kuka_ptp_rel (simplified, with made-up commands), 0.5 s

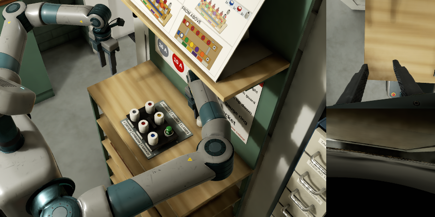R joints 94 16 -97 80 -93 82 -113, 709 -43 32, 14 0 -99, -5 -100 0, 42. L joints 97 62 -85 115 -83 98 -117, 528 355 116, 1 0 -100, 16 -99 0, 56. Torso joints 635. Base. Camera 54 -696 1202, 37 52 -77, 81 -59 -1

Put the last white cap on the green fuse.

R: PTP_REL {A1 1.80, A2 0.17, A3 1.12, A4 0.18, A5 1.65, A6 1.70, A7 -2.74}
R: GRIP(26.3)
L: PTP_REL {A1 0.01, A2 0.03, A3 0.01, A4 0.05, A5 0.00, A6 0.00, A7 0.03}
